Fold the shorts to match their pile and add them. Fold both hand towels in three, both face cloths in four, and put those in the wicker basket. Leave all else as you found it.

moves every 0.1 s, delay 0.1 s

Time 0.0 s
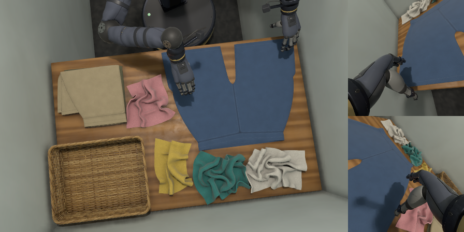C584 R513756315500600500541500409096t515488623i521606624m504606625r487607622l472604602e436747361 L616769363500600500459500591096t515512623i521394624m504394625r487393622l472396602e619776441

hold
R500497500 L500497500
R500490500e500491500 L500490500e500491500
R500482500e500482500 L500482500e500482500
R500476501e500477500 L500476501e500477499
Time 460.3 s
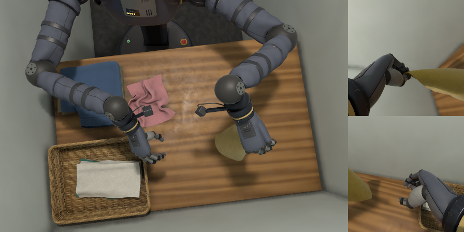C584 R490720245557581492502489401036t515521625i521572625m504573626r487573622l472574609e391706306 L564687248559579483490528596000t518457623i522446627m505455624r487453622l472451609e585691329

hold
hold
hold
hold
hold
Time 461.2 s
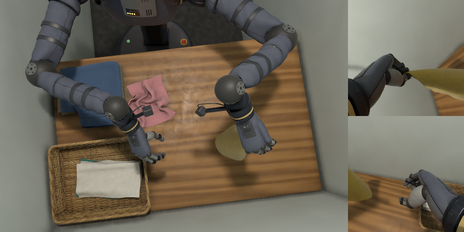C584 R490720245557581492502489401036t515521625i521572625m504573626r487573621l472574609e391706306 L564687248559579483490528596000t518457623i522446627m505455624r487453622l472451609e585691329

hold
hold
hold
hold
hold
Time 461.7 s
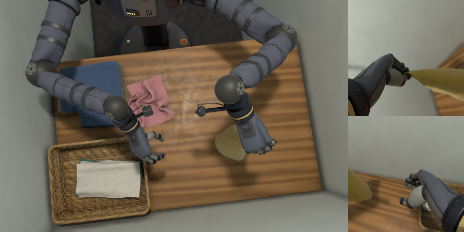C584 R490720245557581492502489401036t515521625i521572625m504573626r487573622l472574609e391706306 L564687248559579483490528596000t518457623i522446627m505455624r487453622l472451609e585691329

hold
hold
hold
hold
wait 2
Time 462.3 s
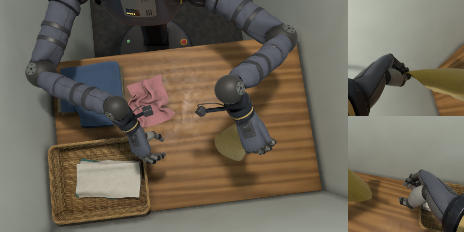C584 R490720245557581492502489401036t515521625i521572625m504573626r487573622l472574609e391706306 L564687248559579483490528596000t518457623i522446627m505455624r487453622l472451609e585691329

hold
hold
hold
hold
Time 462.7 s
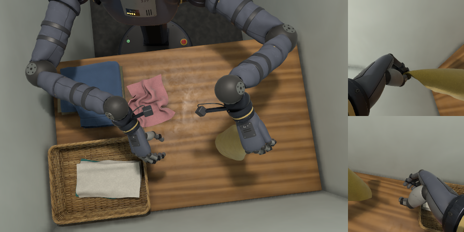C584 R490720245557581492502489401036t515521625i521572625m504573626r487573622l472574609e391706306 L564687248559579483490528596000t518457623i522446627m505455624r487453622l472451609e585691329

hold
hold
hold
hold
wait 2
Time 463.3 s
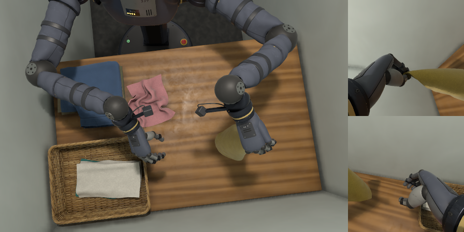C584 R490720245557581492502489401036t515521625i521572625m504573626r487573622l472574609e391706306 L564687248559579483490528596000t518457623i522446627m505455624r487453622l472451609e585691329

hold
hold
hold
hold
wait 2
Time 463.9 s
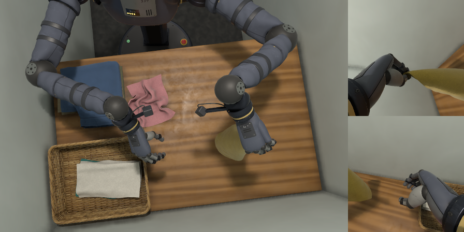C584 R490720245557581492502489401036t515521625i521572625m504573626r487573622l472574609e391706306 L564687248559579483490528596000t518457623i522446627m505455624r487453622l472451609e585691329

hold
hold
hold
hold
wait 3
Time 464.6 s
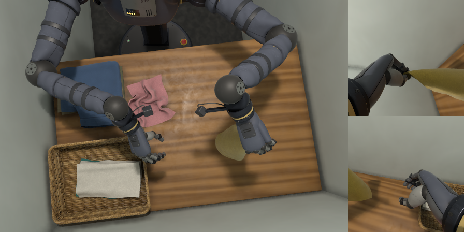C584 R490720245557581492502489401036t515521625i521572625m504573626r487573621l472574609e391706306 L564687248559579483490528596000t518457623i522446627m505455624r487453622l472451609e585691329

hold
hold
hold
hold
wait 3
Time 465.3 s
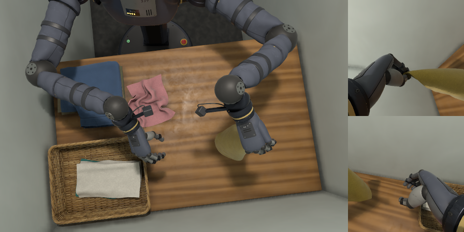C584 R490720245557581492502489401036t515521625i521572625m504573626r487573622l472574609e391706306 L564687248559579483490528596000t518456623i522446627m505455624r487453622l472451609e585691329

hold
hold
hold
hold
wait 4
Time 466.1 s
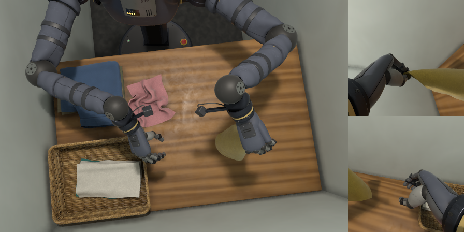C584 R490720245557581492502489401036t515521625i521572625m504573626r487573622l472574609e391706306 L564687248559579483490528596000t518456623i522446627m505455624r487453622l472451609e585691329

hold
hold
hold
hold
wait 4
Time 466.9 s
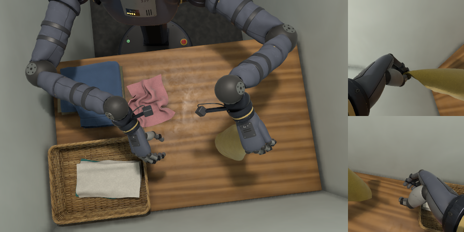C584 R490720245557581492502489401036t515521625i521572625m504573626r487573622l472574609e391706306 L564687248559579483490528596000t518456623i522446627m505455624r487453622l472451609e585691329

hold
hold
hold
hold
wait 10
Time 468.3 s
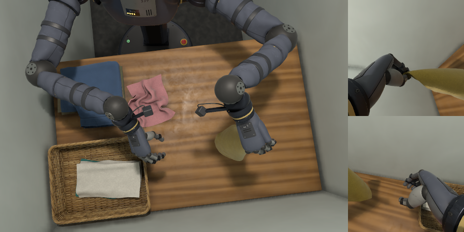C584 R490720245557581492502489401036t515521625i521572625m504573626r487573622l472574609e391706306 L564687248559579483490528596000t518457623i522446627m505455624r487453622l472451609e585691329

hold
hold
hold
hold
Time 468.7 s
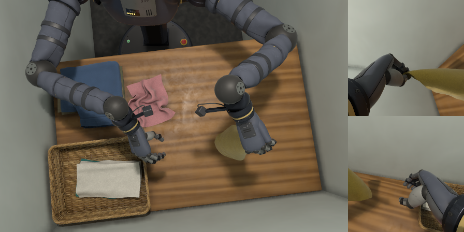C584 R490720245557581492502489401036t515521625i521572625m504573626r487573622l472574609e391706306 L564687248559579483490528596000t518457623i522446627m505455624r487453622l472451609e585691329

hold
hold
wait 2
L506500496500502500500
L512500491500504500500e506500506
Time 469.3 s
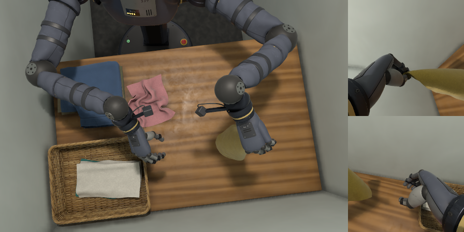C584 R490720245557581492502489401036t515521625i521572625m504573626r487573622l472574609e391706306 L564687248559579483490528596000t518457623i522446627m505455624r487453622l472451609e585691329

L519500485500507500500
L524500482500510500500
L527501480500511500500
L526501480499511500500
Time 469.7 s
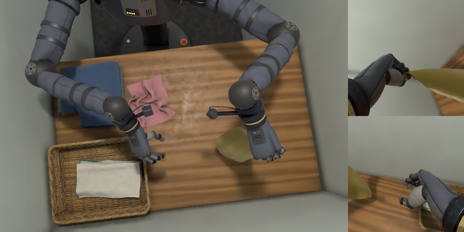C584 R490720245557581492502489401036t515521625i521572625m504573626r487573621l472574609e391706306 L571687242557579478500527596000t518456623i522446627m505455624r487453622l472451609e588692331

L526502480499512500500
L525502480499513500500
L524502481500513500500
L522503482500513500500
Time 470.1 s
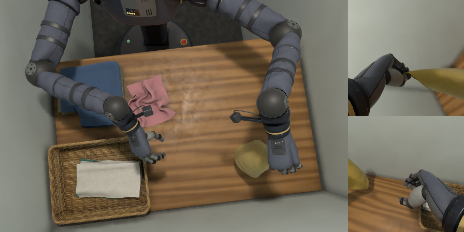C584 R490720245557581492502489401036t515521625i521572625m504573626r487573622l472574609e391706306 L582688232553579468516527595000t518456623i522446627m505455624r487453622l472451609e590695334

L519502484499513500500
L516503485499513500500
L515505484499513500500
L514507482500513500500
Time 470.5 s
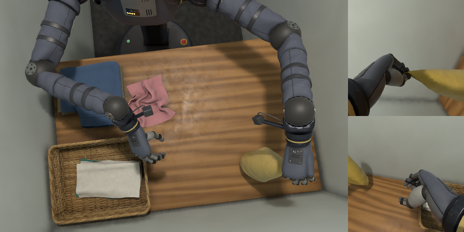C584 R490720245557581492502489401036t515521625i521572625m504573626r487573622l472574609e391706306 L590689225545579459534527590000t518456623i522446627m505455624r487453622l472451609e590696333

L514511482500513500500
L512515482499513500500
L511519486499513500500
L506520492499512500500
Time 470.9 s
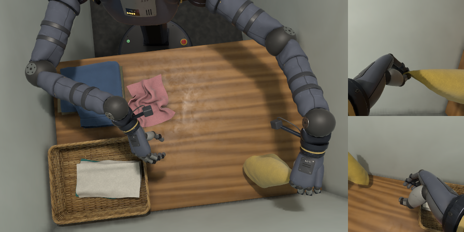C584 R490720245557581492502489401036t515521625i521572625m504573626r487573622l472574609e391706306 L596694217536579451551528582000t518456623i522446627m505456624r487453622l472451609e587697329

L497522501500508499500e506510505
L488522509
L482520516500501500500
L478518519
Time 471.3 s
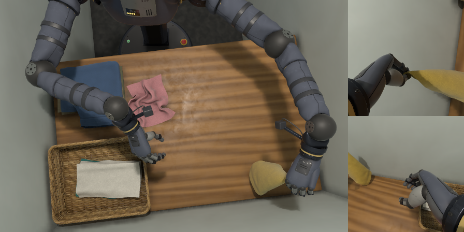C584 R490720245557581492502489401036t515521625i521572625m504573626r487573622l472574609e391706306 L595704216531579447560527575000t518456623i522446627m505456624r487453622l472451609e589702330

L477517519
L477517518
L477518518
L478518518
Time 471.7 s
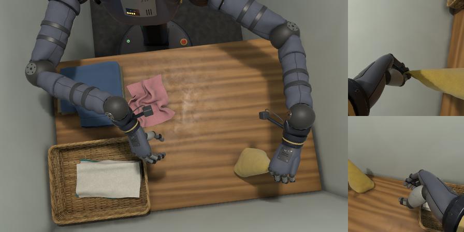C584 R490719245557581492502489401036t515521625i521572625m504573626r487573622l472574609e391706306 L586711224531578446560528575000t518456623i522446627m505456624r487453622l472451609e596707340

L479519518
L479520517
L479521516501500500500
L479521516
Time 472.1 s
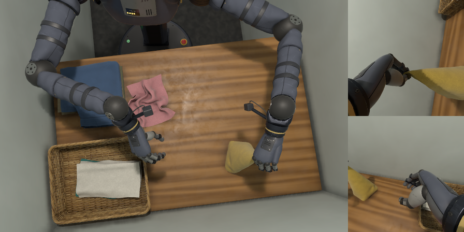C584 R490719245557581492502489401036t515521625i521572625m504573626r487573622l472574609e391706306 L576719231531578446560528575000t518456623i522446627m505456624r487453622l472451609e600710347

L480522516501501499500
L481522516502501499500
L480522516
L480522515
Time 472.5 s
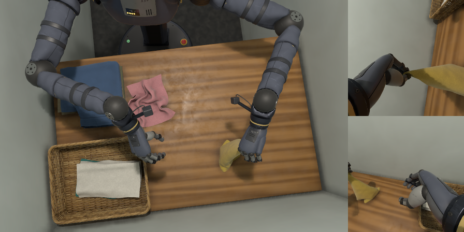C584 R490720245557581492502489401036t515521625i521572625m504573626r487573621l472574609e391706306 L568729238531579447561526575000t518456623i522446627m505456624r487453622l472451609e602712351

L481522515501500499500e503501507
L481522515
L484517512
L489513509
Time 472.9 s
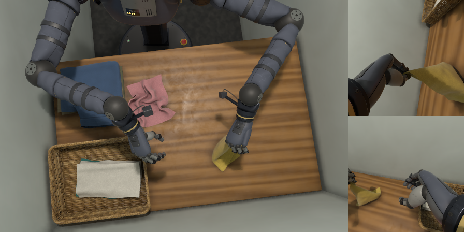C584 R490720245557581492502489401036t515521625i521572625m504573626r487573622l472574609e391706306 L559738245532579448561525575000t518456623i522446627m505456624r487453622l472451609e603713354

L495507505
hold
L500500500
hold
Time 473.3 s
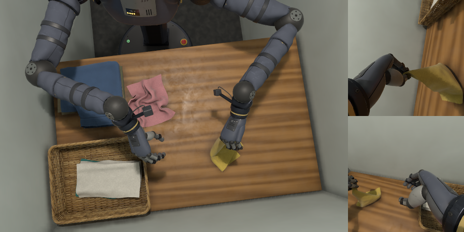C584 R490719245557581492502489401036t515521625i521572625m504573626r487573622l472574609e391706306 L556742247532579448561525575000t518456623i522446627m505456624r487453622l472451609e603714355

hold
hold
hold
hold
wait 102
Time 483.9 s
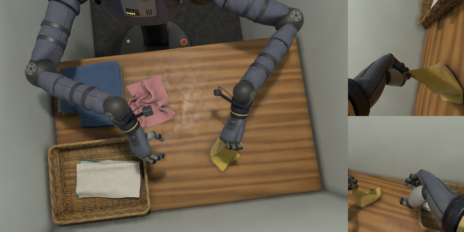C584 R490720245557581492502489401036t515521625i521572625m504573626r487573622l472574609e391706306 L556742247532579448561525575000t518455623i522445627m505456624r487453622l472451609e603714355

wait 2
L499500501
L496503503
L492507506501500499500
L488513509
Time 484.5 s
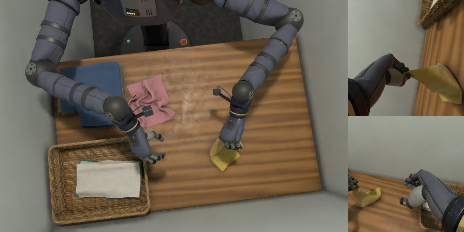C584 R490720245557581492502489401036t515521625i521572625m504573626r487573622l472574609e391706306 L555743248532579448561524575000t518455623i522445627m505456624r487453622l472451609e603714355

L484516512501500499500
L483517513501500499500
L482517513501500499500
L482517513501500499500
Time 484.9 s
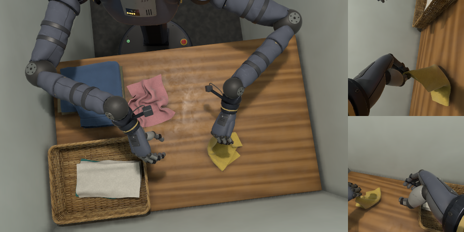C584 R490719245557581492502489401036t515521625i521572625m504573626r487573622l472574609e391706306 L549750253533580450561522576000t518455623i522445627m505456624r487453622l472451609e603716354

L482517514501500498500
L483517514
L483518514501500499500
L483518514502500499500
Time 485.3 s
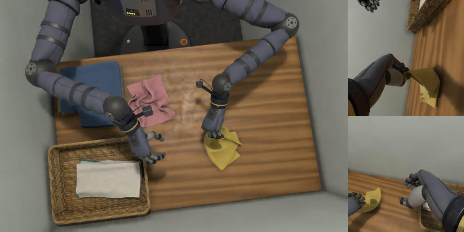C584 R490720245557581492502489401036t515521625i521572625m504573626r487573621l472574609e391706306 L541757259535579450562520576000t518455623i522445627m505456624r487453622l472451609e601720353

L483517514
L483517514501500498500
L483516515
L483516515501500499500
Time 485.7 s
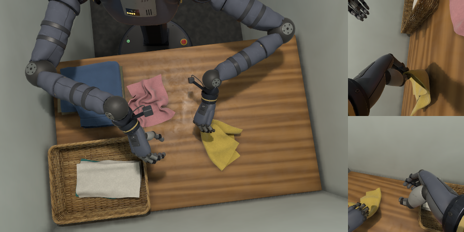C584 R490720245557581492502489401036t515521625i521572625m504573626r487573622l472574609e391706306 L534765265537580452562518576000t518455623i522445627m505456624r487453622l472451609e600724351

L484517515
L484517515
L484517516501500499500e494509493
L484517516
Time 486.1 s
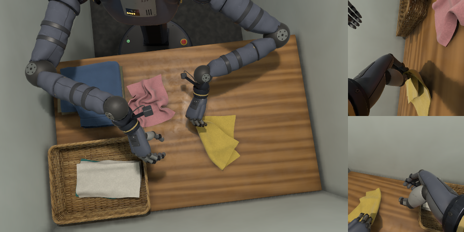C584 R490720245557581492502489401036t515521625i521572625m504573626r487573622l472574609e391706306 L527772272537580453562517577000t518455623i522445627m505456624r487453622l472451609e597729349

L484516515501500499500
L484517516
L485516516501500500500
L488513514
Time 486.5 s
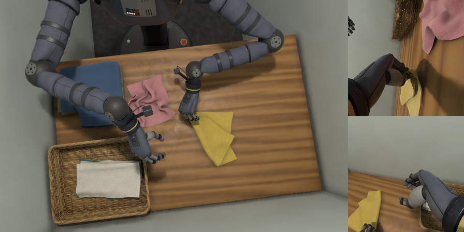C584 R490720245557581492502489401036t515521625i521572625m504573626r487573622l472574609e391706306 L521779278538580454562515577000t518455623i522445627m505456624r487453622l472451609e594734346

L491509510
L495504505
L498501502501500499500
hold
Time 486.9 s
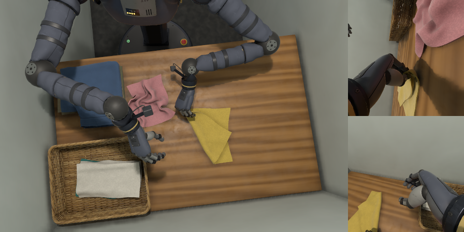C584 R490719245557581492502489401036t515521625i521572625m504573626r487573622l472574609e391706306 L517783282538580454562515577000t518455623i522445627m505456624r487453622l472451609e592738345

L500500500500500500500
hold
hold
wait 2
L501500500
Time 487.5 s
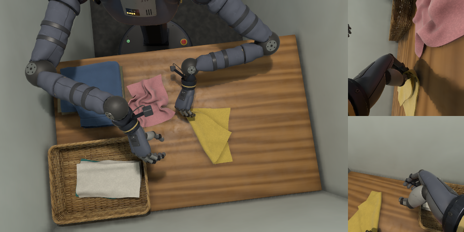C584 R490720245557581492502489401036t515521625i521572625m504573626r487573622l472574609e391706306 L517783282539580454562514577000t518455623i522445627m505456624r487453622l472451609e592738345

hold
hold
L500500500
hold
hold
hold
hold
hold
hold
hold
hold
hold
hold
hold
hold
hold
hold
hold
hold
hold
hold
hold
Lt503464476
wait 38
L499500501501500501500t503465477
L499500501502500502500t502471483i497526488m500506496r500498500l500499500
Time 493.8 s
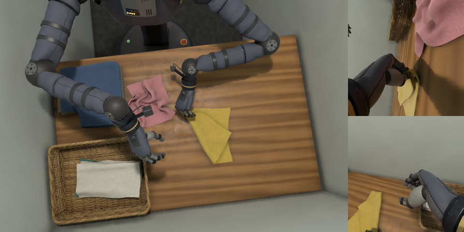C584 R490720245557581492502489401036t515521625i521572625m504573626r487573622l472574609e391706306 L518783282538580454562514577000t518454622i522445627m505456624r487453622l472451609e592738345

L498500501502501502500t499493495i498509495m500492500r500489501l499492501
L498500500502501502500t497504501i499502498m499490501r500492500l499493500
L498500501502501503500t496516502i499490499m498481502r500486500l500485500
L499500501502500503500t496513503i499499498m498487502r500496499l500495499
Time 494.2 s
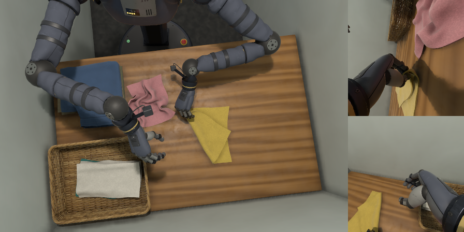C584 R490719245557581492502489401036t515521625i521572625m504573626r487573622l472574609e391706306 L517783282535583457562514577000t518456622i521442627m505449623r487445622l471444610e592737345

L499500501502500503500t497520502i499490498m499485501r500491500l501489500
L498500501t499506500i500498499m500497500r500497500l501496500
L498500501502501502500t500509500i500490500m500491500r500489500l501490500
L498501501502501503500t501501500i501497501m500498500r500494500l500495500
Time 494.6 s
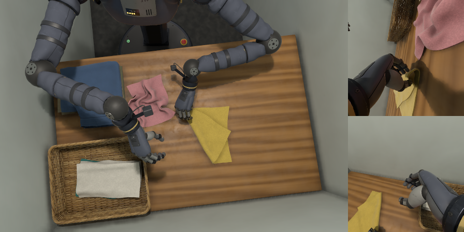C584 R490719245557581492502489401036t515521625i521572625m504573626r487573621l472574609e391706306 L516783283532585458562514577024t514473624i521435625m504435625r487437622l472434609e593737345

L499500500502500503500t501510500i500489500m500489500r500489500l500488500
L499500501502500502500t501503500i500497500m500497500r500496500l500496500
L499500501502500502500t500509500i500490500m500490500r500490500l500490500
L499500501502501503500t500506500m500494500
